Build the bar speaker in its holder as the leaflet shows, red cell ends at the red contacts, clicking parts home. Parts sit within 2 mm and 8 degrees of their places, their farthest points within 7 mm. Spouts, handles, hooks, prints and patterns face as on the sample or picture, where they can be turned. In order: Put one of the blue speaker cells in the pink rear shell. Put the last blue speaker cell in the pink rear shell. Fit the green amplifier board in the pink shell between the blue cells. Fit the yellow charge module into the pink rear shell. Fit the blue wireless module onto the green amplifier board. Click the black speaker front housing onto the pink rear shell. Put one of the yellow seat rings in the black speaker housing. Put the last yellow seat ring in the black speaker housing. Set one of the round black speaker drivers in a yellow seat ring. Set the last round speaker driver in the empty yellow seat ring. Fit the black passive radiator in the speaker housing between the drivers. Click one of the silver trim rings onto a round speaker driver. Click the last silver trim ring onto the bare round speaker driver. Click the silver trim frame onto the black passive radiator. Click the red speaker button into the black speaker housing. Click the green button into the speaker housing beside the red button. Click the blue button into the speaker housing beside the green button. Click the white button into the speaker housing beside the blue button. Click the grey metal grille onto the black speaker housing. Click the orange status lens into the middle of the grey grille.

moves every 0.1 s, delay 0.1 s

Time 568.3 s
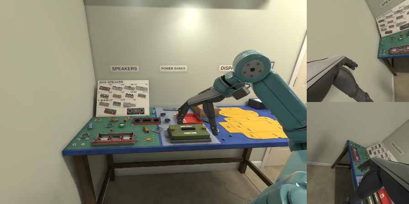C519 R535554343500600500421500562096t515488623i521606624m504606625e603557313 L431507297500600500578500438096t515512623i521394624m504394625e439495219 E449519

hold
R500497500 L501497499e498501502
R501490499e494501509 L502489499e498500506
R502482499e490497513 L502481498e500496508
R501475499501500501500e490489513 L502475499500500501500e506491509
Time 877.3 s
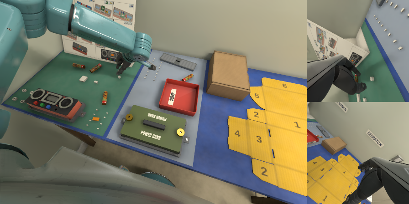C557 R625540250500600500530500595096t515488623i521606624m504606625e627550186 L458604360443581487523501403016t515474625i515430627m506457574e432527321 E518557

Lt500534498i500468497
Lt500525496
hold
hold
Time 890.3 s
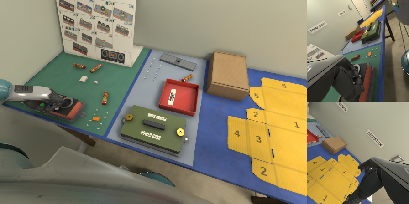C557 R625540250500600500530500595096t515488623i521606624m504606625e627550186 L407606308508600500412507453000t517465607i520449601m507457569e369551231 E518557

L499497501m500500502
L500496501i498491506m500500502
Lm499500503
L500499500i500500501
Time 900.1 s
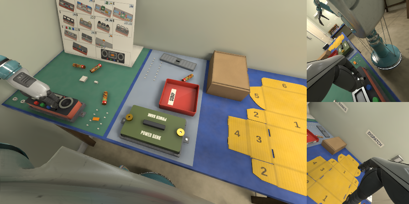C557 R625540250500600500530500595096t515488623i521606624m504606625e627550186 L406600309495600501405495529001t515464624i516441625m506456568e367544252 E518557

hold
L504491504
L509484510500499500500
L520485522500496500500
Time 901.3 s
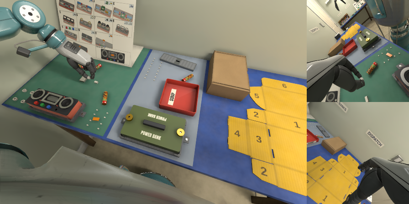C557 R625540250500600500530500595096t515488623i521606624m504606625e627550186 L436594342494600500401494510001t515464624i516441625m506456568e377535286 E518557

L534515537500492499500
L525525528501494500500
L515532517
L506533508
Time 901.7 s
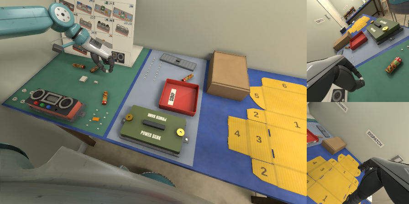C557 R625540250500600500530500595096t515488623i521606624m504606625e627550186 L448601355495600499400495500001t515464624i516441625m506456568e389533301 E518557

L502529503t502495499m500500499
L500522501
L500515500
L500507500
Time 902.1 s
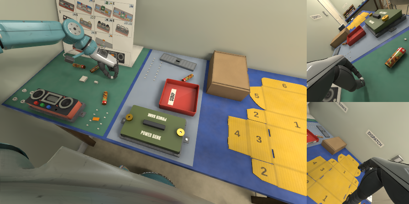C557 R625540250500600500530500595096t515488623i521606624m504606625e627550186 L449612357495600500400495500001t516465624i516441625m506456567e393537304 E518557

L500502500
hold
hold
L500501500
L500503500
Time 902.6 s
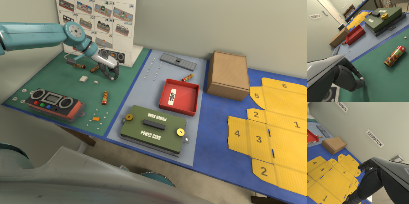C557 R625540250500600500530500595096t515488623i521606624m504606625e627550186 L449614357495600500400495500001t516465625i516441625m506456567e393538304 E518557

hold
L500502500
Lt500494499
hold
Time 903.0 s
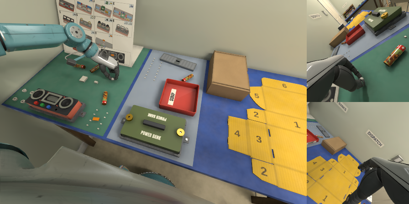C557 R625540250500600500530500595096t515488623i521606624m504606625e627550186 L449614357495600500400495500001t516465625i516442625m506456567e393539305 E518557

hold
hold
Lt500496498i501504499
Lt500499500i500501500
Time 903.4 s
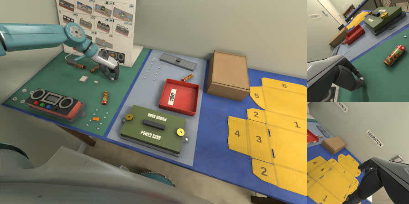C557 R625540250500600500530500595096t515488623i521606624m504606625e627550186 L449614357495600500400495500001t516465625i516442625m506456567e393539305 E518557

Lt500501500i500499500
Lt500501500i500498500
Lt500501500i499497500
Lt500502500i499497500
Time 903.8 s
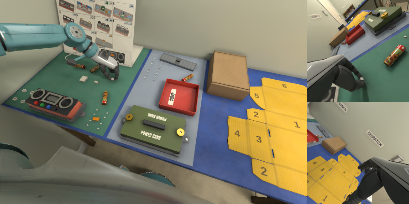C557 R625540250500600500530500595096t515488623i521606624m504606625e627550186 L449614357495600500400495500003t516466625i516441625m506456567e393539305 E518557

L500500500t500507500i499494500m500500501
Lt500505499i500492500m500501503
Li500492500m500500505
Li500494501m500500505
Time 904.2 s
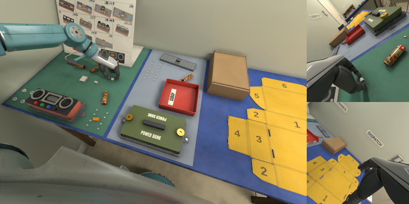C557 R625540250500600500530500595096t515488623i521606624m504606625e627550186 L449614357495600500400495500010t515471625i516435625m506457569e393539305 E518557

Li499496501m500500504
Lm500500502
Lm500500502
Lt499500500
L500499500i499499500
L500494500
L500489500499499500500t500499500i500502500e499492499
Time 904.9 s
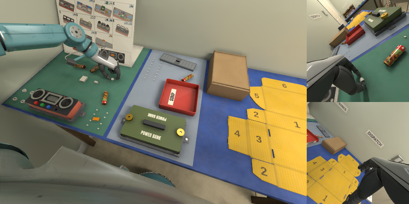C557 R625540250500600500530500595096t515488623i521606624m504606625e627550186 L449614357495600500400495500013t515472624i515431625m507457574e393539304 E518557

L500489500498495498500i500504500
L499492501496489496500
L498496501495486494500i500503500
L498499501495484493500
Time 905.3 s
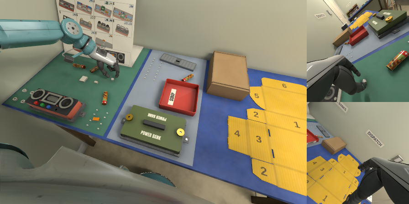C557 R625540250500600500530500595096t515488623i521606624m504606625e627550186 L449610357498600497400497492011t515471624i515433626m507457574e392537303 E518557

L499500501495484493500
L498500501494484494500
L498501501494484494500
L498501501494483494500
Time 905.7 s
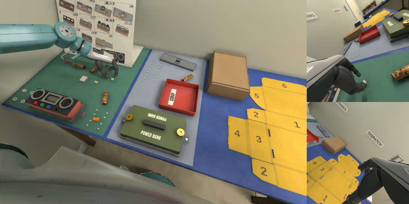C557 R625540250500600500530500595096t515488623i521606624m504606625e627550186 L449610357509599490405505470010t515471624i515435626m507457574e388538300 E518557

L498501500494483493500
L498501500495484493500
L498501500495484494500
L498500500494484494500
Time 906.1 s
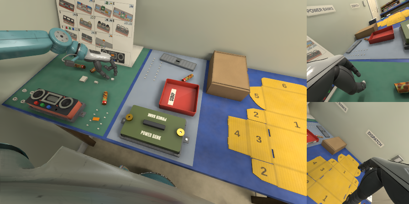C557 R625540250500600500530500595096t515488623i521606624m504606625e627550186 L449610357521597485416510447010t515471624i515435626m507457574e385539297 E518557

L499501500494484494500e494498493
L498501500495484494500
L499500500495484493500
L498501500494483493500
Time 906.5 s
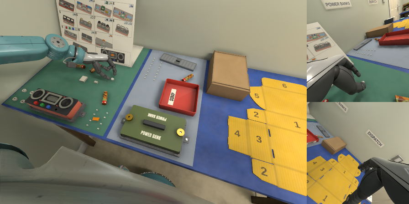C557 R625540250500600500530500595096t515488623i521606624m504606625e627550186 L448610357533593484432512428010t515471624i515435626m507457574e382539293 E518557

L498501500494483494500
L498501500495484494500
L498500500495484493500
L499501499494484493500
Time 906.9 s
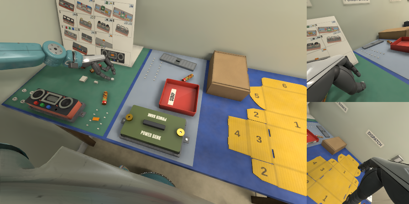C557 R625540250500600500530500595096t515488623i521606624m504606625e627550186 L448610357546588486453511413010t515471624i515435626m507457574e380539290 E518557

L498501499494484494500e495501492
L498501499494484495500
L498501499495484494500
L499501500495485494500e498497497
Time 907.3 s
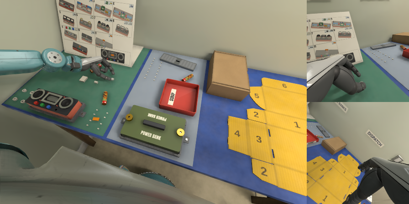C557 R625540250500600500530500595096t515488623i521606624m504606625e627550186 L448611357556582491475506403010t515471624i515435626m507457574e378539287 E518557

L499501500495487495500
L500501499496490496500
L500500499498493497500
hold
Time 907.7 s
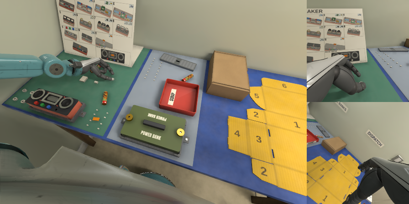C557 R625540250500600500530500595096t515488623i521606624m504606625e627550186 L448611357563577497493501400010t515471624i515435626m507457574e377538286 E518557

L500500501500498500500
hold
L500500500
hold
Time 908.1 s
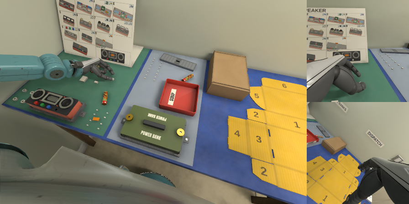C557 R625540250500600500530500595096t515488623i521606624m504606625e627550186 L448611357564577498497501400010t515471624i515435626m507457574e377540285 E518557

hold
L499505500
L499510500
L499512499500499500500
